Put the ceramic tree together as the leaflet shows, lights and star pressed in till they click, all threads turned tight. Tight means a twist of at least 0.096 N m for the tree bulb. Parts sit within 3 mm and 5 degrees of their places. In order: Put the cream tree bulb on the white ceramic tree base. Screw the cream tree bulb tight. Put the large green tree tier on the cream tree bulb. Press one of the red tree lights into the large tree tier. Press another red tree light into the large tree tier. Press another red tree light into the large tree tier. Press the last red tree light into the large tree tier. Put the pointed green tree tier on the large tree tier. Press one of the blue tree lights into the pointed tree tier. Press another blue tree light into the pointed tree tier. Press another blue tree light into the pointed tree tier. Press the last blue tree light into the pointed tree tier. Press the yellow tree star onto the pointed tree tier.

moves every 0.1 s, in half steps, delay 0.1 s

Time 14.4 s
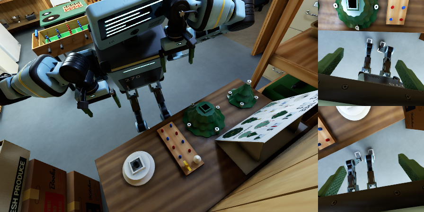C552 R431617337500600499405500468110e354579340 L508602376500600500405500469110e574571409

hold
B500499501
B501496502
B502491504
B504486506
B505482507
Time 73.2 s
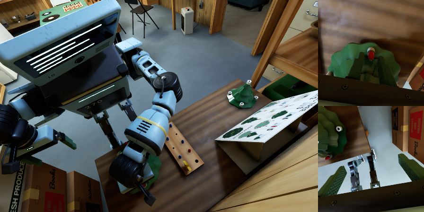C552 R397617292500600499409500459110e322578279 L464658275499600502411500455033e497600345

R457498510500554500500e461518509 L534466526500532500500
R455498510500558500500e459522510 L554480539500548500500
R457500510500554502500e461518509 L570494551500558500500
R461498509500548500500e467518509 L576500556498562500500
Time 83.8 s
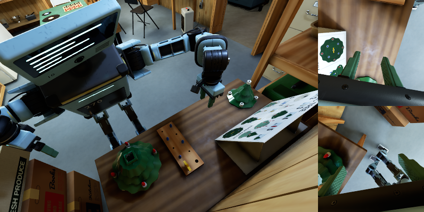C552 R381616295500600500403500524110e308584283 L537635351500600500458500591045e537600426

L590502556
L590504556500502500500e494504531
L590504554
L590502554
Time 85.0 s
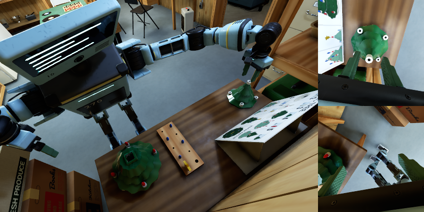C552 R381616295500600500403500524110e308584283 L598640389499600500460500592045e537603433

L517514506
hold
L502498498500500500500
hold
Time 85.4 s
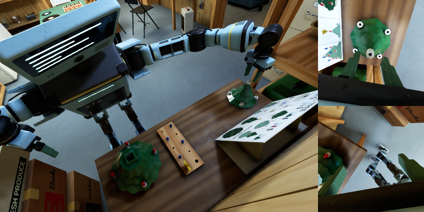C552 R381616295500600500403500524110e308584283 L602642391500600500460500592045e537603430

L500500498
L500504500
L500518500
L502532500502502498500
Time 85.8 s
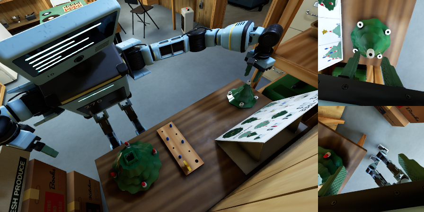C552 R381616295500600500403500524110e308584283 L602642390499600500460500592045e537603430

L502536500
L502534500500500500500
L500522500
hold
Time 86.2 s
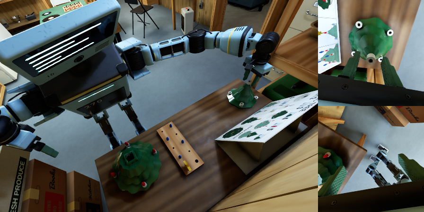C552 R381616295500600500403500524110e308584283 L602650390500600501461500592045e537606431

hold
L500500500500500500464
L500500500
hold
hold
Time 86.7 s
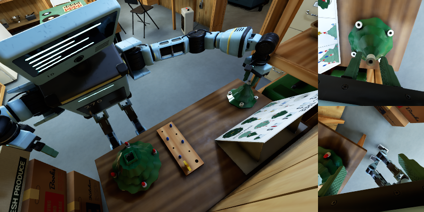C552 R381616295500600500403500524110e308584283 L602651390500600500461500592031e537606431

hold
hold
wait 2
L500484500
L495468497
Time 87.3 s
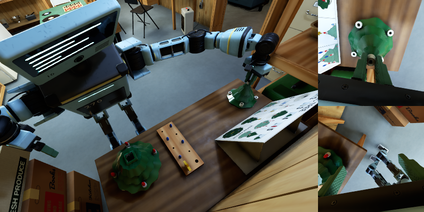C552 R381616295500600500403500524110e308584283 L602651390500600500461500592017e537606431

L478458485
L456452472
L436452460498498500500
L423456452
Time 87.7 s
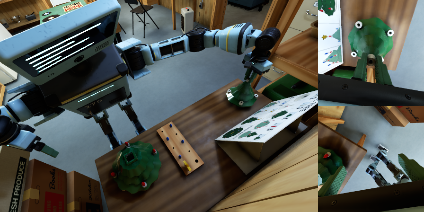C552 R381616295500600500403500524110e308584283 L597643387500600501461500592017e537604433

L416462447500498500500e494492515
L412464445e497488506
L410466444e500492498
L412468443e501490490
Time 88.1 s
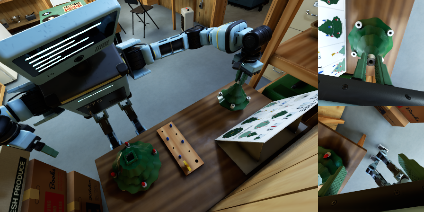C552 R381616295500600500403500524110e308583283 L582635377501600500459500591017e536603436

L412470443500498502500
L412470443
L412472443500498500500
L410472444
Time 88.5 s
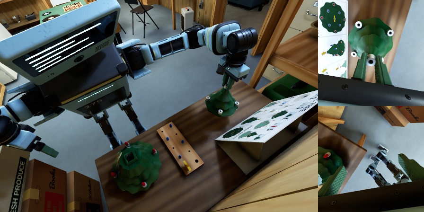C552 R381616295499600500403500524110e308584283 L560628364500600500458500591017e536601433

L409474442
L411474441e501474451
L412474443500498500500e499468446
L410474444e496468444
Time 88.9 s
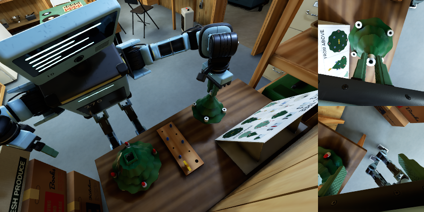C552 R381616295500600500403500524110e308583283 L540622351500600500457500590017e537597423

L412474443
L412474443500498500500
L412476443
L410476444e480466428
